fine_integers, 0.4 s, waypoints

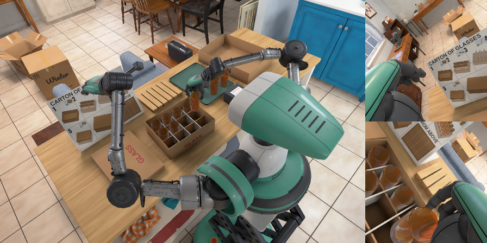R 493 -113 204, -1 0 -100, 91 42 -1, 33, tips 15 14 124, 15 79 125, 7 45 62, -10 43 56, -22 42 50. L 526 307 455, 27 5 -96, -95 -17 -27, 96, tips 15 12 123, 21 -106 124, 4 -106 125, -13 -107 122, -28 -104 102. Base. Camera -150 498 1029, 51 -41 -75, -67 -74 -5
49280,-11349,20443,-16907,-26428,108,3282,1525,1393,12423,1536,7878,12547,661,4473,6239,-1036,4320,5552,-2204,4193,5046,52571,30720,45515,-22397,18752,-2623,9600,1504,1204,12307,2110,-10567,12423,398,-10622,12529,-1254,-10689,12155,-2813,-10439,10221,0,0,0

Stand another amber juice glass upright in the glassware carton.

49090,-11258,14571,-16901,-26426,105,1745,1605,2921,12222,1636,6394,12337,658,4475,6230,-1012,4263,5563,-2161,4192,5036,52553,30764,45516,-22399,18750,-2630,9600,1502,1198,12309,2110,-10565,12424,398,-10619,12530,-1255,-10691,12154,-2813,-10437,10222,0,0,0
